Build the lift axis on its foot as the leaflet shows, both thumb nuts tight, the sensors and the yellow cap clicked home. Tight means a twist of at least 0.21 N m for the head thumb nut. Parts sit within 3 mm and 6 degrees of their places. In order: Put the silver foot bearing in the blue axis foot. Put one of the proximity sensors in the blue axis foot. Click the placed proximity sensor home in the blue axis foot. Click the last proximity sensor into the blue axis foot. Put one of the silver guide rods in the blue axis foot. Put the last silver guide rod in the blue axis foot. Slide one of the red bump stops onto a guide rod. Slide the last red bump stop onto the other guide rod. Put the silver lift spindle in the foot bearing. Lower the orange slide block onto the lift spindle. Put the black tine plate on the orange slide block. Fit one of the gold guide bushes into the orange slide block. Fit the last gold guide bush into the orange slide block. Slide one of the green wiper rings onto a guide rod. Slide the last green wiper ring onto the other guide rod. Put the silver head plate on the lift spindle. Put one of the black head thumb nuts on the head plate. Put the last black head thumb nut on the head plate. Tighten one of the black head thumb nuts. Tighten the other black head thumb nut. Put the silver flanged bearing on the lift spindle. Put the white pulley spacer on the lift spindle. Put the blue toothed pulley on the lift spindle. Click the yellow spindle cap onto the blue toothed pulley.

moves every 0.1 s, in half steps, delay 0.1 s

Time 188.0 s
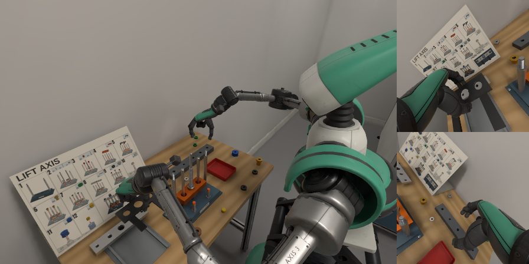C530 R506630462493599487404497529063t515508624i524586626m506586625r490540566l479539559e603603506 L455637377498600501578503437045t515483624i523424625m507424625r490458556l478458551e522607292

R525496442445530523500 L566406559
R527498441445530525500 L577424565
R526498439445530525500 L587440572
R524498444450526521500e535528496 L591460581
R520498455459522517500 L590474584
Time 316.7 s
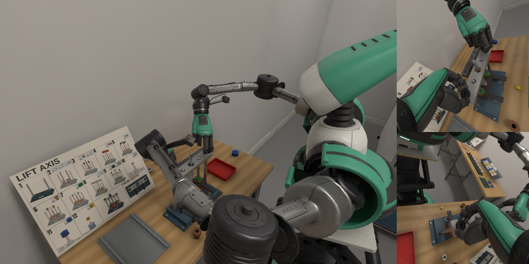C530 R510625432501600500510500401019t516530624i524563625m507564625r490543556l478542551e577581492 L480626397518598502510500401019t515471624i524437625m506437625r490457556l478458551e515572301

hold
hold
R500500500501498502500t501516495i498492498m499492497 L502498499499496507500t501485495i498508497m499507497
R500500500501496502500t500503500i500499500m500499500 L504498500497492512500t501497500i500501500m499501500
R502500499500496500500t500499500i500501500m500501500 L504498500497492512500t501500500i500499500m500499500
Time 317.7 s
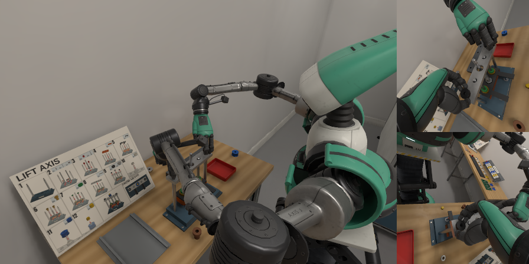C530 R510625432500600500516500401025t516527625i524566625m507567625r490543556l478542551e576582492 L481626397504600500521500402026t515474624i524434625m507434626r490457556l478458551e518572297

R500500500500472500500t500498500i500502500m500502500r500498504l500498504 L503500501498448505500m500497499r500503504l501503504
R502500499500462500500r500499503l500499503 L502502499498428501500r500501506l501501505e499506498
R500500500500454500500t499500500i499501500r500498507l501498505 L503500501500414500500e489506511
R500498500502450499500r500500504l501500503 L503500501502404499500l500500503
R500498500502448499500r500500504l500500503e467494458 L502500504502400499500r500500502
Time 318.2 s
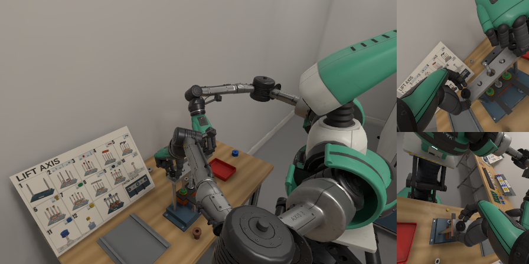C530 R510625432499600500544500410031t516523625i524569625m507570625r490541560l478540554e571583486 L481626397501600499568499427033t515477624i524430625m507430625r490460563l478461557e518573296

R500500500500446500500r500500502l500500502 L502498504500396500500r500500502l500500502
R500500500500450500500r500500502 L503500501498402501500
R500500500502458499500l500500501 L503500501498418501500
R500498500502470499500r500499501l500500501 L503500501499444498500
R501498497r500499501 L502500499499472498500
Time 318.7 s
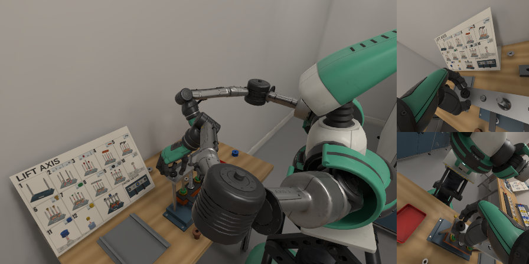C530 R510625432499600499579500439031t515523625i523569625m507570625r490541565l478540558e563583476 L481627397500600501600500506033t515477624i524429625m507430625r490460566l478461559e511565313

Rr500499501 L502500499
hold
R500500500500500500500l501499501
hold
hold
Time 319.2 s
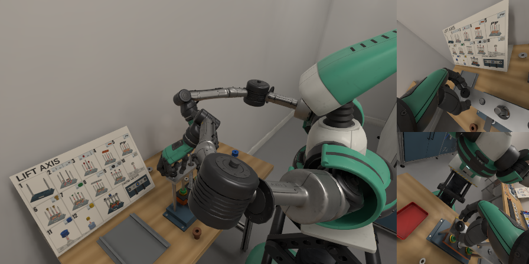C530 R510625432500600500583500444031t515523625i523569625m507570625r490540566l479539559e562583474 L481626397500600500598500518033t515477624i524429625m507429625r490460566l478461559e510564317

hold
R500500500500502500500t500506500i500496500m500495500 L499500498498502501500t500495500i499505500m500504500
R500500500500506500500 L497502499498506501500
R501502502500510500500i500496500m500495500 L497502499500508500500t500495500i500505500m500504500
R500502500500514500500t500501500i500501500m500499500 L499502498500512500500t500496500i500501500m500499500
R502502499502526499500t501514496i499495499m499494498r500500499l500501499e515494520 L500500500500522500500t501493498i500503499m500503499
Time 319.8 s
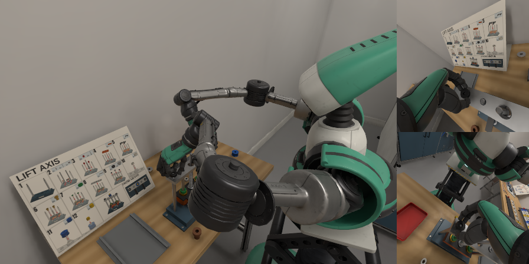C530 R509625432500600500580500440024t515527625i524566625m507566626r490540566l479539560e563583475 L481627397500600500599500513024t515472624i524434626m507433625r490460566l478461559e510565316

R502502499500542500500t503526491i499489497m499488495r500500497l500500497 L500500500500536500500t502481494i498510497m499509497r500500497l501500498
R501500502501570502500t504533486i498485495m499485493l501500497 L500500500500560500500t503470487i498516494m499515494e520516444
R503498501501594502500t504531487r500500497l501500497 L499498498501582502500t503469486i498516494m499515494r500500497l501500497
R503498501499606503500t504529488r500500497l501501497e575490581 L499496498501592502500t503468486i498516494r500500497
R502498499497608503500t505528489r500500497 L497496499500594500500m500514494r500500497l501500498
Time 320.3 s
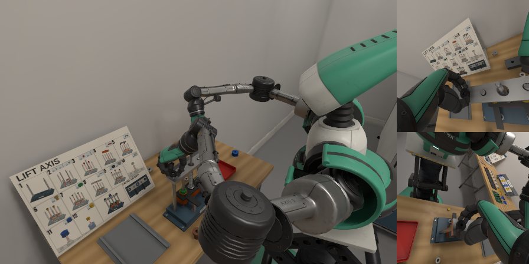C530 R510626432500600501532501405019t514530624i523564625m506564625r490540562l479539556e571582486 L481627397500600499592499462019t516469624i524436625m506435624r490460563l479461557e514569305

R502496499499608503500t505526490i499488496m500487495r500500497l500500498e577472559 L497496499500594500500t502470487i497516495r500500497l500500498
R500496500499608503500t504524491i499489496m500488495r500500497l500500498 L497496499501592502500t502472488i497515495m500513495r500500497l500500498
R500496500497602503500t504522493i498490497m500489496l500500498e562446528 L497496499503588501500t501474490i498514496m500512496l500500498
R500496500497594503500t504520493i498491497m500490496r500501498l500501498e549426508 L497496499502582499500t501476491i498513496m500511496r500499498l500499498
R499496498499590503500t504519494i498492498 L496496502502578499500t500477492i498512496m500510496l500499498
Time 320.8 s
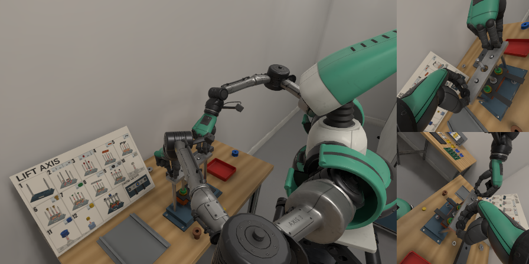C530 R510626432500600501440501420019t515530624i524564625m506565625r491540558l479540553e590574500 L481627396500600499533499406019t516469624i524436625m506435625r490460559l479460553e518577295

R497496499499586503500t503518495m500491497l500501499 L498496501502574499500t500480493i498511497r499499498
R497496499499584503500t502518494r499501499l500501499e505426465 L498496501500572500500t500481494i498510497m499508497r499499499l500499499
R497496499501586502500e490448465 L498496501500576500500t500482494i499509497l500499499
R497496499501590502500r499501499e472478469 L498496501500578500500r500498499e470498552
R497496497499596503500t502517495i499492498r500502499 L499496503499582498500i498510497
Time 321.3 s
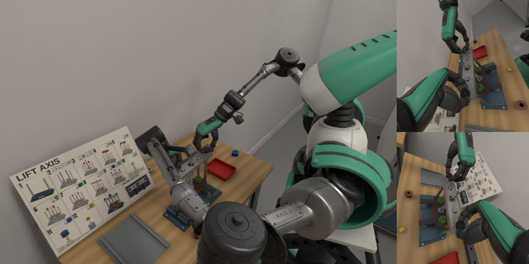C530 R510626431501600500401501488020t515529624i523564625m507564625r490541557l478542551e593555494 L481627396499600499465499406020t516470624i524435625m506435625r490459557l478459551e513578303

R495496498499602503500t503518494e447466436 L501496502499588498500t500479493i498511497m500510496
R495496498501608502500t503519494 L501498502499594498500t500478492i498512496
R497496499503610501500e437476412 L501498502500596500500t500477492e475496589
R497496499500608500500t504519495i499495498m499493497 L503498501500594500500
R497496499500608500500e444500417 L503498503497594499500
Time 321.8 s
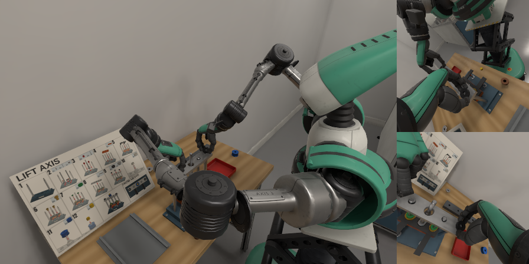C530 R510626432500600500426500567020t514528624i524563625m507564625r490543556l478542551e580549478 L480627396499600500411500455020t515470624i524436625m506435625r490457556l478459551e505578322

R497496499500598500500t505517495 L503498503497586499500
R499496498502582499500 L505498502497570499500
R499496498502554499500t506517495 L505498502498546501500t503478492i498510497
Rt506518494m500492496
Rt506519494i499493498m500490496 L505498502499506498500
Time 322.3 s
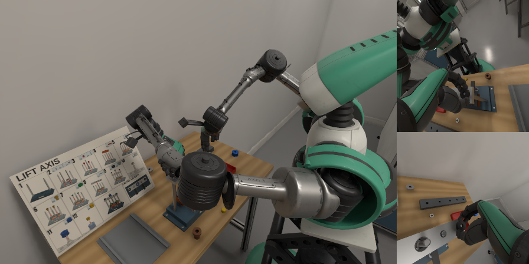C530 R509626431499600501497499600020t513529624i523563625m506565625r490543556l478542551e568552462 L480627396500600500402499522020t514471624i524437625m506435624r490457556l478459551e502579338

Rt506520494
Rt506521493i499491497m500489495 Li498508498m500508497
L505498502498500501500
Le501492502
Lt502478493
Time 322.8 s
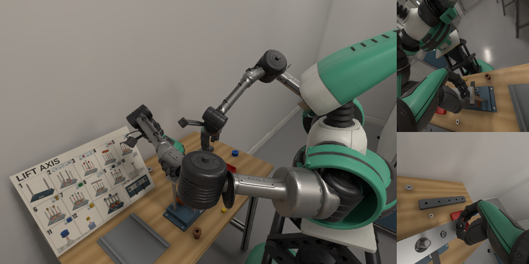C530 R509626431499600501497499600019t514529624i524563625m506565625r490543556l478542551e568552462 L480627396500600500403500522020t515471624i523437625m506436624r490457556l478459551e502579338

hold
hold
R500494500499494498500t505516496i499494498m500492497 L503498501499494498500t501485496i499506498m500505498
R500494500497484499500t501505499i500498499m500498499 L503496501501484497500t500496499i500502500m500501500
R500496500497470499500t500499500i500501500m500501500e516488517 L502496499502474499500t500501500i500499500m500499500
